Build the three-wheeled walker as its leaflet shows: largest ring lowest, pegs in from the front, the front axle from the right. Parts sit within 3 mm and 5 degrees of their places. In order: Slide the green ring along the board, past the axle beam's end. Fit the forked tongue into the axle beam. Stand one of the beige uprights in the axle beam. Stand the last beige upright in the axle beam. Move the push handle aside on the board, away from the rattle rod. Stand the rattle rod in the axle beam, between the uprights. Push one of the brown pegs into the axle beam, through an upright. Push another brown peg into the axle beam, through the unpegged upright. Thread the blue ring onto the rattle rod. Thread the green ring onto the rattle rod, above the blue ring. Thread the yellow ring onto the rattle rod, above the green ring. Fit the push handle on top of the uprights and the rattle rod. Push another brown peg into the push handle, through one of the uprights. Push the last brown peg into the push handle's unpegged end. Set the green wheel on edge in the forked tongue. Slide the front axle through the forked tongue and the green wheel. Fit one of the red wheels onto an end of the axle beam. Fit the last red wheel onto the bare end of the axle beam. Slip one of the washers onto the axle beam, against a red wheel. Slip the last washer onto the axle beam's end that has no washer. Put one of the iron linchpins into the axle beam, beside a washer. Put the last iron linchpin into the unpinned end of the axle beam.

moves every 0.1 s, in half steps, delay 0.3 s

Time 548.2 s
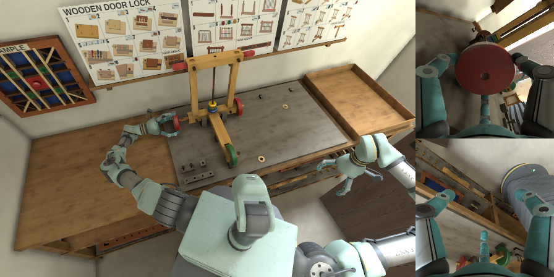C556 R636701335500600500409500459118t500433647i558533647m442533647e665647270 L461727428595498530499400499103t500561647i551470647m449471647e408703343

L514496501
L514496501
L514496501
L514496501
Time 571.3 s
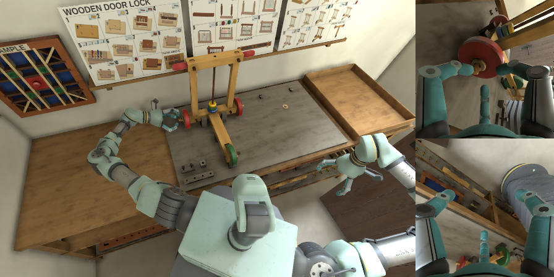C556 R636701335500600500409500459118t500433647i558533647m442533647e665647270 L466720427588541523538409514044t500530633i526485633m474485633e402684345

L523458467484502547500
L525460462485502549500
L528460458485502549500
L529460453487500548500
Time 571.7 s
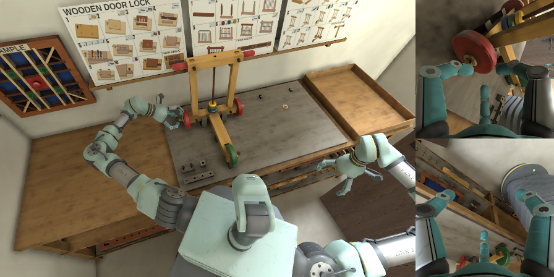C556 R636701335500600500409500459118t500433647i558533647m442533647e665647270 L469714423575564517560423521044t500530633i526485633m474485633e402678346

L532460449487500548500
L534462444488500549500
L535462438488500549500
L538462435488498549500
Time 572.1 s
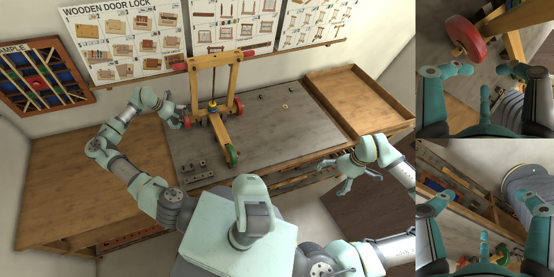C556 R636701335500600500409500459118t500433647i558533647m442533647e665647270 L473709416556582510578443526044t500530633i526485633m474485633e404675350

L542464430489494549500
L546468428489492549500
L552474427491490548500
L555480433492488545500
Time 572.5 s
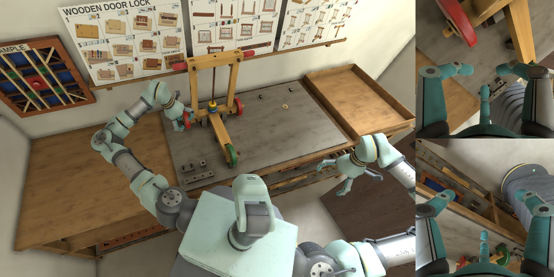C556 R636701335500600500409500459118t500433647i558533647m442533647e665647270 L479704406532595505590468530044t500530633i526485633m474485633e411671358

L556488443494486540500
L544494459495486530500
hold
L511498487497496508500
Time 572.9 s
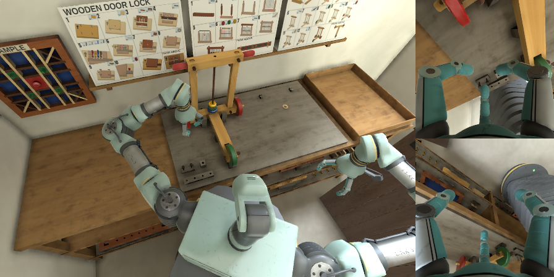C556 R636701335500600500409500459118t500433647i558533647m442533647e665647270 L486701395507600502593493536044t500530633i526485633m474485633e421665367

L502498495
hold
hold
hold
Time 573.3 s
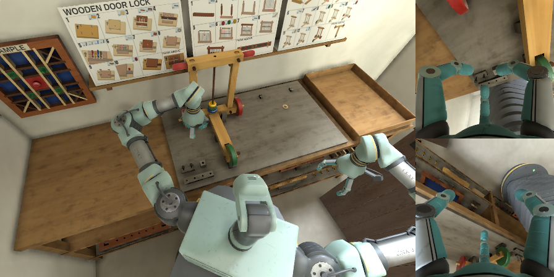C556 R636701335500600500409500459118t500433647i558533647m442533647e665647270 L490701392499600501592501540044t500530633i526485633m474485633e427663371

hold
L501498497
L501500497
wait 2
L501498497
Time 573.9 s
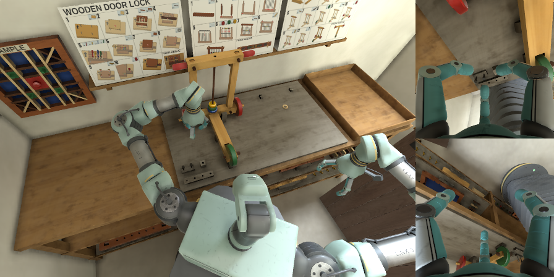C556 R636701335500600500409500459118t500433647i558533647m442533647e665647270 L490701392499600500592501540044t500530633i526485633m474485633e427663371

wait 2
Rt500499500m499501500
Rt500495500i504502500m496503500
Rt500490500i508505500m492505500
Rt500491501i511507500m489506500
Rt500491500i509505500m491505500
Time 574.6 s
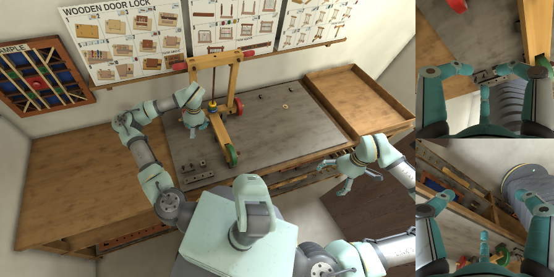C556 R636701335500600500409500459121t500432647i559534647m441534647e665647270 L490701392499600500592501540044t500530633i526485633m474485633e427663371

Rt500494500
Rt500496499m499501500
hold
hold
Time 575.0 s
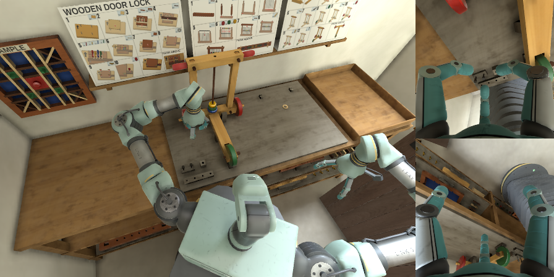C556 R636701335500600500409500459142t500419647i571541647m429541647e665647270 L490701392499600500592501540044t500530633i526485633m474485633e427663371

B500499502
B500497507
B500493514
B500489522
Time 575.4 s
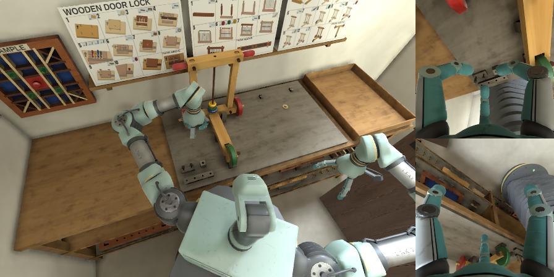C556 R636701335500600500409500459142t500418647i571541647m429541647e665647270 L490701392499600500592501540044t500530633i526485633m474485633e427663371

B500485530
B501482538
B501478545
B501475551
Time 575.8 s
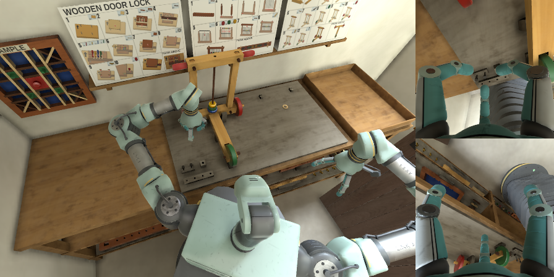C556 R635700340500600500411500454142t500418647i571541647m429541647e668647277 L486701389499600500589501545044t500530633i526485633m474485633e425663364

B501472558
B502469564
B502466569
B503464574
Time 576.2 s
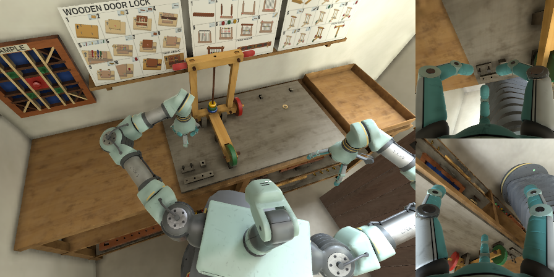C556 R633701352500600500419500442142t500418647i571541647m429541647e675647295 L479701379499600500582501558044t500530633i526485633m474485633e421663346

B503462578
B503460582
B503459584
B504458587
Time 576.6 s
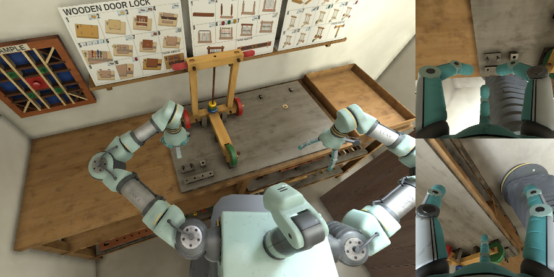C556 R627700369500600500432500426142t500418647i571541647m429541647e679647322 L470701364499600500568501573044t500530633i526485633m474485633e421663319

B504457588
B503457589
B503457588
B503457588
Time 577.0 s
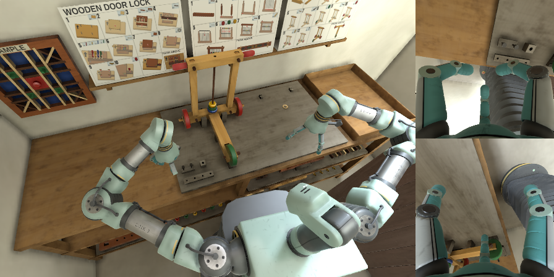C556 R615700387500600500453500412142t500418647i571541647m429541647e677647354 L464701343499600500548500588044t500530633i526485633m474485633e427663288

B504458587
B504459585
B503461581
B502462577
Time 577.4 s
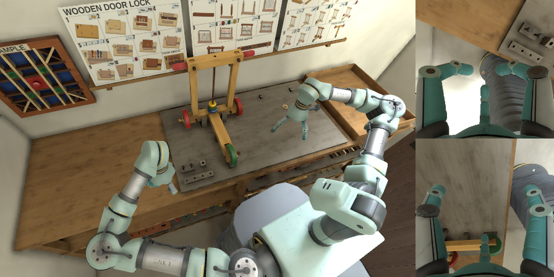C556 R599701402500600500476500403142t500418647i571541647m429541647e667647386 L464701322499600500524501597044t500530633i526485633m474485633e442664259

B502464573
B502466569
B502469564
B502472558
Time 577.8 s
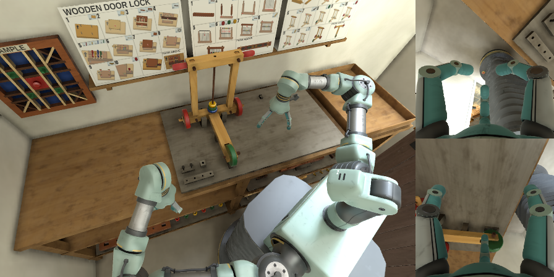C556 R581701412500600500498500400142t500418647i571541647m429541647e652647411 L468701303499600499502501600044t500530633i526485633m474485633e460664237

B502475551
B501479544
B501482537
B500486530
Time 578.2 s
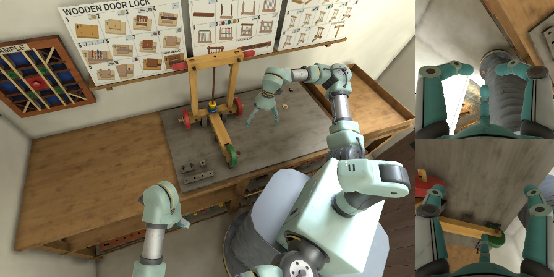C556 R567701416500600500515500401142t500418647i571541647m429541647e637647427 L473701290499600499485501599044t500530633i526485633m474485633e477663223

B500489523
B500493515
hold
hold
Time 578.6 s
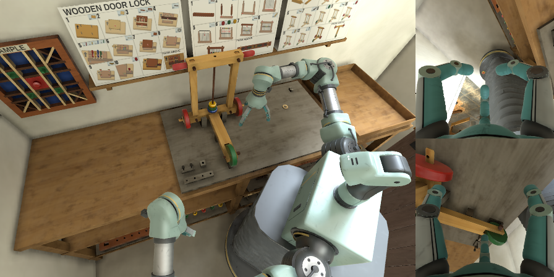C556 R559701417500600500524500403142t500418647i571541647m429541647e627647435 L477701283499600499476501597044t500530633i526485633m474485633e488663217

hold
hold
hold
hold
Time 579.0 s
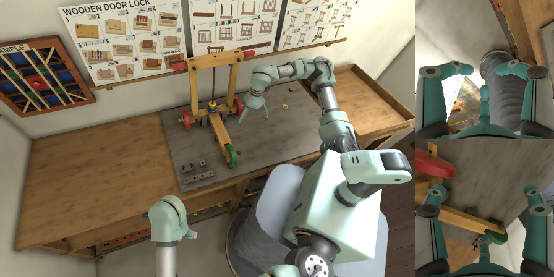C556 R558701417500600500525500403142t500418647i571541647m429541647e626647436 L478701282500600499475501597044t500530633i526485633m474485633e489663217

R506502503500506500500t500504500i497498500m503498500
R514506509503512501500t500512500i489494500m510494500
R525516516505524502500t500512500
R538524525505534502500t500510500i491495499m508495499
R548530531508542503500t500506500i491495499m508495499
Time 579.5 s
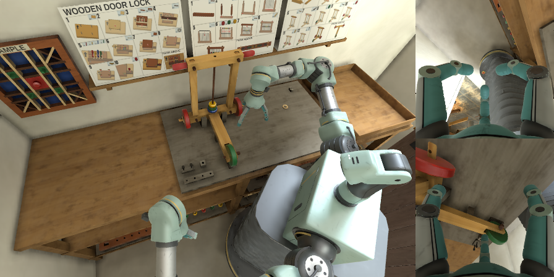C556 R558701418500600500524500403142t500421647i569539647m431539647e627647436 L478701282500600499475501597044t500530633i526485633m474485633e489663217

R555532536508548503500t500505500i490495500m509495500
R561530538508550503500t500505500i490494500m510495500
R564530536506550503500t500506500i489494500m510494500
R569528536505550504500t500507500i490494500m510494500
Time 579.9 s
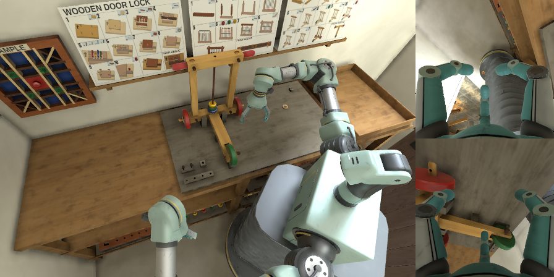C556 R564705422499600504506504400113t500434647i555532646m444532647e634651436 L478701282500600499475501597044t500530633i526485633m474485633e489663217

R572526534505550504500t500508500i490494499m510494500
R575524535505550504500t500508500i490494494m510494496
R579524535505550504500t500509500i490494491m510494492
R579522535505550504500t500509500i490494488m511494487
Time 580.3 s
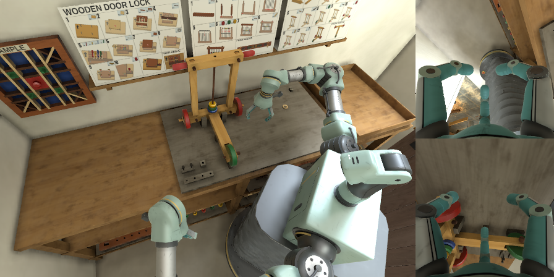C556 R574710428498600507478507403089t500442647i543525647m456525647e646657436 L478701282500600499475501597044t500530633i526485633m474485633e489663217

R582522536502550504500t500511495i496498494m506497492
R580520537502552504500t500512491i497498495m504498494
R580520537500552504500t500511488i498499498m502499497
R580518537500552504500t500510494i496498498m504498498
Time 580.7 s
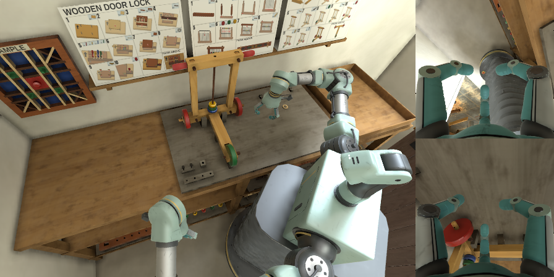C556 R586714434498599510452508413060t500453647i529517635m470517636e659663432 L478701282500600499475501597044t500530633i526485633m474485633e489663217

R580518539500550504500t500510499i489494494m511494494
R578518540500550504500t500499501i501500500m500500501
R576518541498550505500t500499497i502501501m498501501
R572518541498550505500t500497497i505503502m495503502e548528468
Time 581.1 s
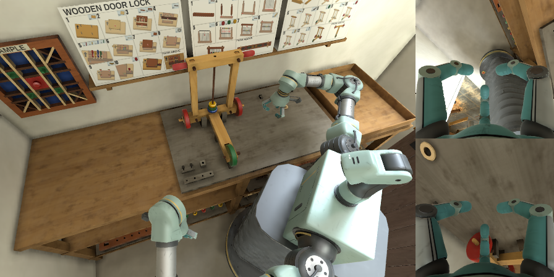C556 R599718440499599510429506430045t500468636i526515632m474515632e671668427 L478701282500600499475501597044t500530633i526485633m474485633e489663217

R569518545497550504500t500500498e540528472
R565518545496550505500t500500499
R559520548495550503500t500501499
R556520550495550503500
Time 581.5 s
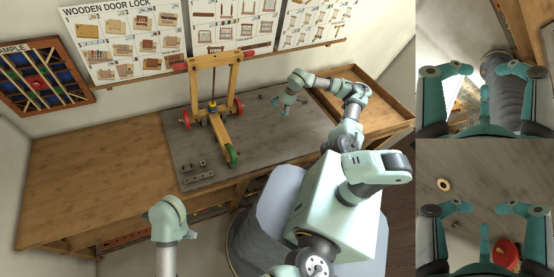C556 R610721447498599510412503452045t500468634i526515632m474515632e679673422 L478701282500600499475501597044t500530633i526485633m474485633e489663217

R549520554494550501500
R543522556494550501500
R537522557492550502500
R529524559494550501500
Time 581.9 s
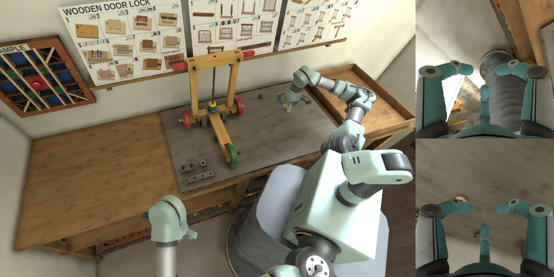C556 R620725455499600507402500478046t500469633i526515632m473515632e683675419 L478701283500600499475501597044t500530633i526485633m474485633e489663217

R523522556494546501500
R515516546496536500500
R511510533496526500500
R505504518
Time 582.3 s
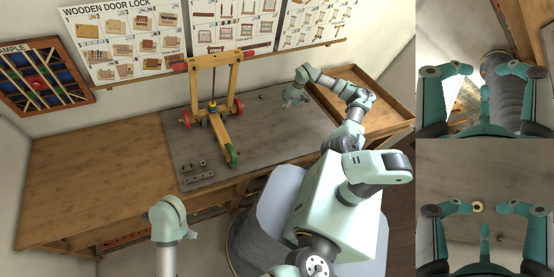C556 R625729465499600503400499506046t500469633i526515632m473515632e681675420 L478701283500600499475501597044t500530633i526485633m474485633e489663217

hold
hold
hold
hold
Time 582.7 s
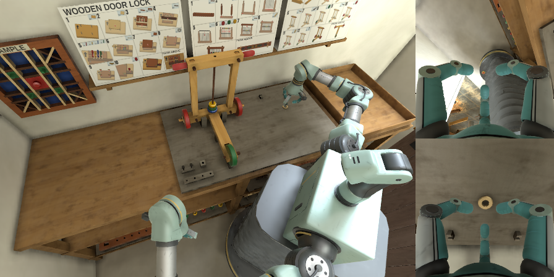C556 R627731470500600500402500520046t500469633i526515632m473515632e679674422 L478701283500600499475501597044t500530633i526485633m474485633e489663217

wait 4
R498512496500502500500
R495530496
R495546496e493506504
R498554496e493508504
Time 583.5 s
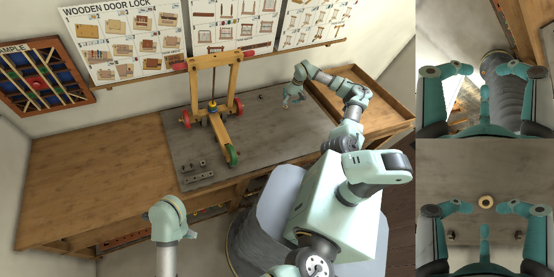C556 R627731470500600500402500520046t500469633i526515632m473515632e679674422 L478701283500600499475501597044t500530633i526485633m474485633e489663217

R501546497e495508503
R501536497
hold
hold
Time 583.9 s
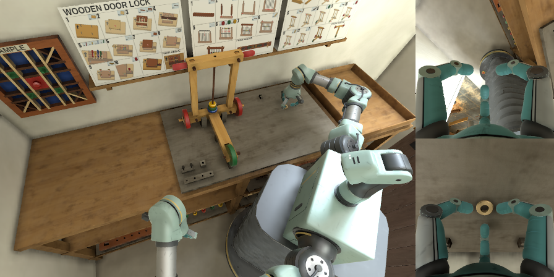C556 R626740470500600500402500521046t500469633i526515632m473515632e678675422 L478701283500600499475501597044t500530633i526485633m474485633e489663217

hold
R501498497
hold
hold
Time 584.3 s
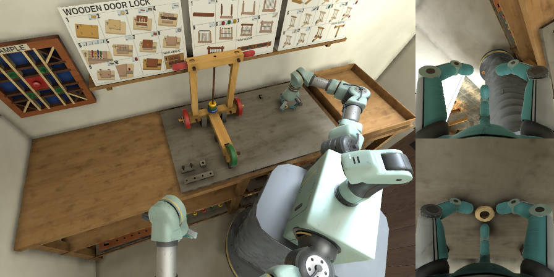C556 R626743470500600500402500521046t500469633i526515632m473515632e678675423 L478701283500600499475501597044t500530633i526485633m474485633e489663217

R501498497
R501500497
R501502497
R501504497
Rt500503500i496498501m504498501
Rm504498500
Rt500504500m504498500
